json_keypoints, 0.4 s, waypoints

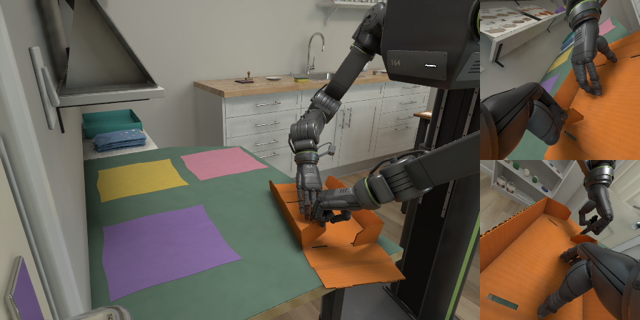R 401 35 15, 0 -1 -100, 27 96 -1, 81, tips 13 -10 103, 18 89 104, 3 90 105, -10 90 102, -24 88 86. L 442 160 50, 19 -18 -97, -71 65 -26, 0, tips 18 -37 67, 15 -39 104, 5 -36 62, -8 -33 56, -19 -33 51. Base. Camera 768 672 435, -24 -90 -37, -97 26 -1
{"right": {"points": [401.4, 36.8, 135.1, 387.2, -13.2, 15.8, 414.7, 83.6, 14.4], "thumb": [12.7, -10.2, 103.4], "index": [17.6, 89.3, 104.1], "middle": [3.4, 90.0, 105.1], "ring": [-10.5, 89.8, 102.1], "little": [-23.7, 87.8, 85.8]}, "left": {"points": [418.9, 181.5, 165.8, 434.9, 166.9, 47.3, 449.2, 153.9, 52.6], "thumb": [17.8, -37.1, 67.3], "index": [14.6, -39.0, 104.2], "middle": [4.9, -36.2, 62.4], "ring": [-8.3, -33.3, 55.5], "little": [-18.6, -32.6, 50.6]}, "base": [0.0, 0.0, 0.000]}

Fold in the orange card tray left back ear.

{"right": {"points": [401.7, 39.0, 126.1, 385.7, -15.1, 8.9, 412.5, 81.7, 3.7], "thumb": [12.4, -9.7, 103.6], "index": [17.3, 89.4, 104.1], "middle": [5.4, 82.7, 107.1], "ring": [-10.5, 90.0, 101.9], "little": [-23.3, 87.4, 86.0]}, "left": {"points": [428.5, 159.4, 163.1, 444.4, 144.8, 44.6, 458.7, 131.7, 49.8], "thumb": [17.8, -37.3, 67.4], "index": [14.5, -40.7, 105.0], "ring": [-8.3, -33.3, 55.4], "little": [-19.1, -32.7, 50.8]}, "base": [-0.1, 0.1, 0.000]}
